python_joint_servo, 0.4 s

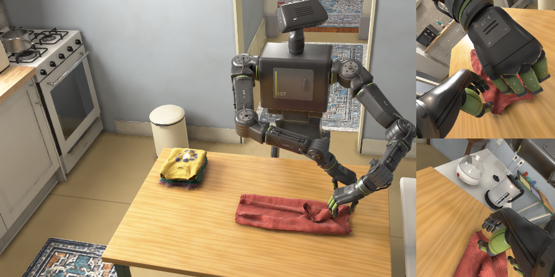R joints 75 -10 -93 67 86 -48 -16, 409 245 83, 0 0 -100, 0 100 0, 30, tips 15 24 124, 21 70 125, 4 69 125, -12 70 122, -28 72 109. L joints 54 43 -49 72 97 -83 -72, 516 247 85, -1 -2 -100, 0 100 -2, 30, tips 15 -25 124, 21 -69 125, 4 -70 125, -13 -69 122, -27 -72 109. Torso joints 441. Base. Camera 1891 255 1352, -78 -28 -56, -28 96 -9
right.servo_j([1.308, -0.178, -1.627, 1.162, 1.502, -0.832, -0.279])
right.gripper.move(0.030)
right.move_thumb(0.015, 0.024, 0.124)
right.move_index(0.021, 0.070, 0.125)
right.move_middle(0.004, 0.069, 0.125)
right.move_ring(-0.012, 0.070, 0.122)
right.move_little(-0.028, 0.072, 0.109)
left.servo_j([0.940, 0.751, -0.850, 1.257, 1.692, -1.452, -1.257])
left.gripper.move(0.030)
left.move_thumb(0.015, -0.025, 0.124)
left.move_index(0.021, -0.069, 0.125)
left.move_middle(0.004, -0.070, 0.125)
left.move_ring(-0.013, -0.069, 0.122)
left.move_little(-0.027, -0.072, 0.109)
torso.move(0.441)
base.move(0.000, 0.000, 0.000)

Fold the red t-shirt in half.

right.servo_j([1.317, -0.157, -1.633, 1.211, 1.484, -0.825, -0.243])
right.move_middle(0.004, 0.070, 0.125)
left.servo_j([0.933, 0.766, -0.848, 1.304, 1.690, -1.444, -1.228])
left.move_thumb(0.015, -0.024, 0.124)
left.move_little(-0.027, -0.071, 0.109)
base.move(0.024, 0.018, 0.000)
